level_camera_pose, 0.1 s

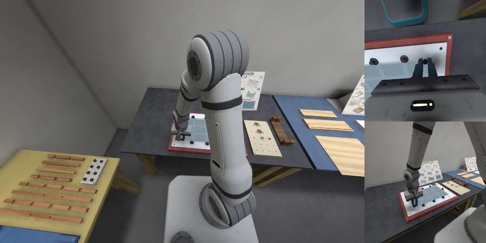R -3 667 401, 1 100 -1, -99 1 10, 12. Base. Camera 738, 0 78 63, 100 0 0
R499667350501600499401501510012 B500500500

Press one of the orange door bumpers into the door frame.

R490668347500600499401500510000
